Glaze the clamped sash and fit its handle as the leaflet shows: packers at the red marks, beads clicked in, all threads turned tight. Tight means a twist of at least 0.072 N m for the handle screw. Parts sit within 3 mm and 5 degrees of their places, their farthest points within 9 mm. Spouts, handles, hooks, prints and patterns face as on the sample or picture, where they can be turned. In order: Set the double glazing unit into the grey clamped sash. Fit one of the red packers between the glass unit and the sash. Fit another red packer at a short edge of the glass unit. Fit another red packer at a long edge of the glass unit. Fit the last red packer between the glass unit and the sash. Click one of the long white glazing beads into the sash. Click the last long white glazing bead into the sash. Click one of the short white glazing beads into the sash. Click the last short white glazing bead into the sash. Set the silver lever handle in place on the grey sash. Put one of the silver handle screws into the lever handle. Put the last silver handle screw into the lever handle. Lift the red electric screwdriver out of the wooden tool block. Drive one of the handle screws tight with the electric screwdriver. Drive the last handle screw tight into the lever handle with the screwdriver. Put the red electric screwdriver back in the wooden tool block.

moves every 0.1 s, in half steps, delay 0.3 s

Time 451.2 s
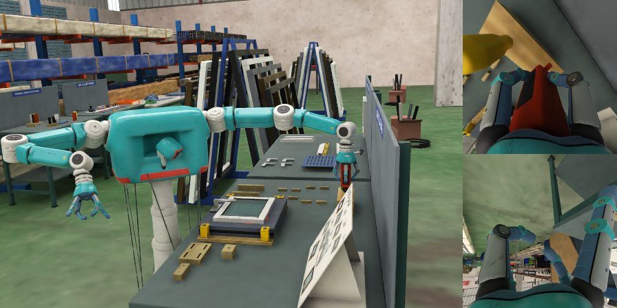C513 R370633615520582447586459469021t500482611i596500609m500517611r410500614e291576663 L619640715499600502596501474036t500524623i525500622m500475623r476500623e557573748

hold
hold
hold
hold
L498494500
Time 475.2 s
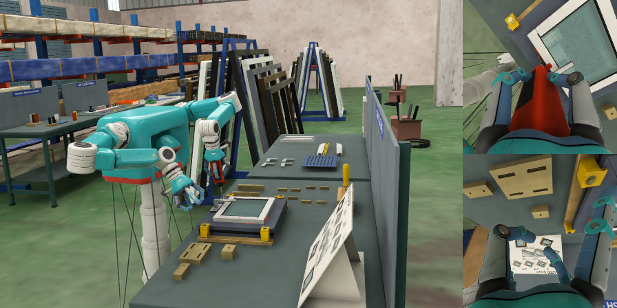C513 R462633631552582477582459539021t500482611i596500609m500517611r410500614e373577608 L481626709510598519599492490035t500523622i524500622m500475622r476500622e496556765

L498496509
L500496513
L502496514
L503494516
L503494516
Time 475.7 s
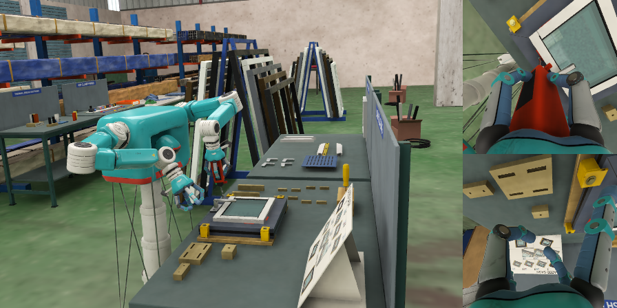C513 R462633631552582477582459539021t500482611i596500609m500517611r410500614e373577608 L481626711510598519599492490035t500523622i524500622m500475622r476500622e497556767

L503496516
L503496516
L501496516
L502494514
L501494510
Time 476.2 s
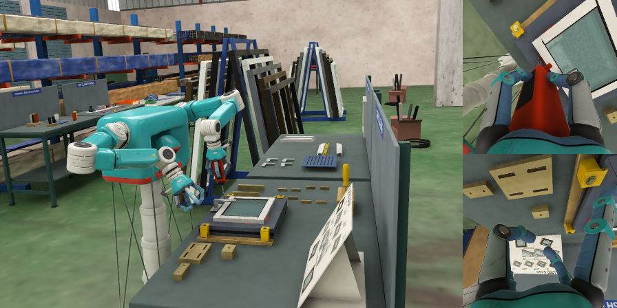C513 R462633631552582477582459539021t500482611i596500609m500517611r410500614e373577608 L483626714510598519599492491035t500523622i524500622m500475622r476500622e499555770

L499492504
L497490497
L497488490
L497490484
L499494484
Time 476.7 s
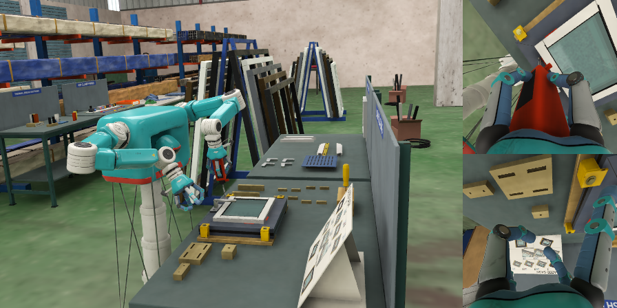C513 R462633631552582477582459539021t500482611i596500609m500517611r410500614e373577608 L483626717510598519599492491035t500523622i524500622m500475622r476500622e500554773

L498496488
L498496494
Lt500469479i458499468m500543467r542499467
L498494501
hold
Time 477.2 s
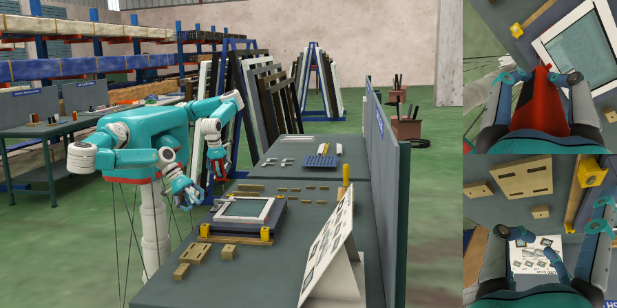C513 R462633631552582477582459539021t500482611i596500609m500517611r410500614e373577608 L483625714510598519599492491035t500523622i524500622m500475622r476500622e499554770

hold
L499500502
L499506504
L499508504
L501506502
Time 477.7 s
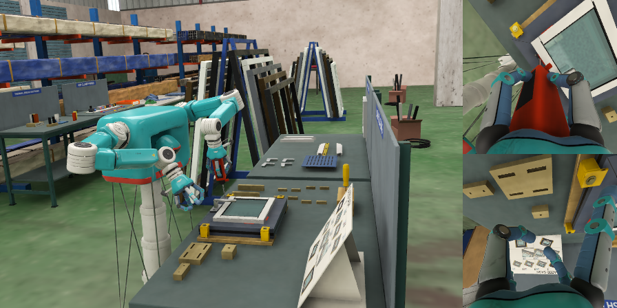C513 R462633631552582477582459539021t500482611i596500609m500517611r410500614e373577608 L483625714510598519599492490035t500523622i524500622m500475622r476500622e499554770

hold
L498498501
L494498502
L492498502
L492496502
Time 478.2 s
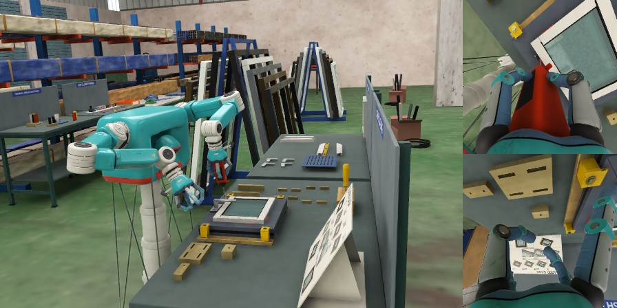C513 R462633631552582477582459539021t500482611i596500609m500517611r410500614e373577608 L484628714510598519599492491035t500523622i524500622m500475622r476500622e499556770

L492494502
L490494503
L490494503
L491496505
L491496505
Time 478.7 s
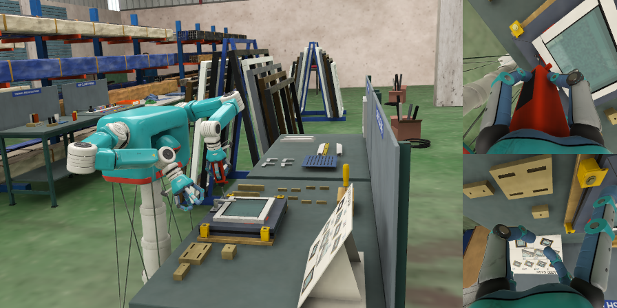C513 R462633631552582477582459539021t500482611i596500609m500517611r410500614e373577608 L482628715510598519599492490035t500523622i524500622m500475622r476500622e499556770

L492496507
L492494507
L494494508
L494496508
L494496508
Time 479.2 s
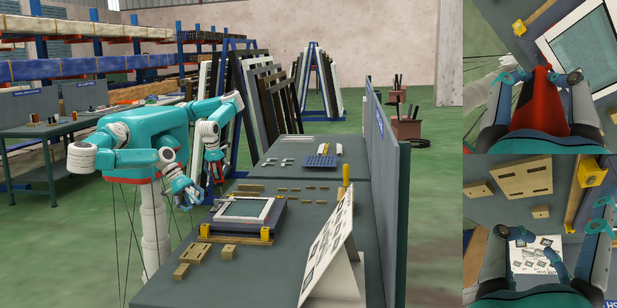C513 R462633631552582477582459539021t500482611i596500609m500517611r410500614e373577608 L480628716510598519599492490035t500523622i524500622m500475622r476500622e499555770

L497496509
L498496509
L498496507
L497492503
L498488499
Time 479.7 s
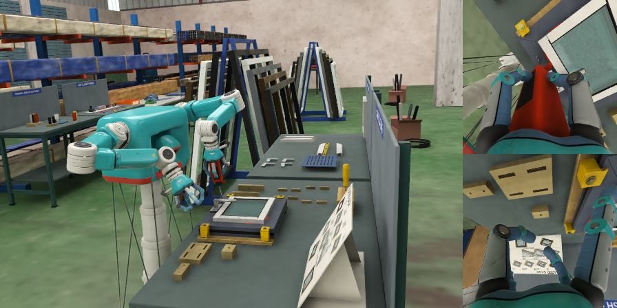C513 R462633631552582477582459539021t500482611i596500609m500517611r410500614e373577608 L479628718510598519599492490035t500523622i524500622m500475622r476500622e500555771

L497482497
L497478497
L497482497
L498486499
hold
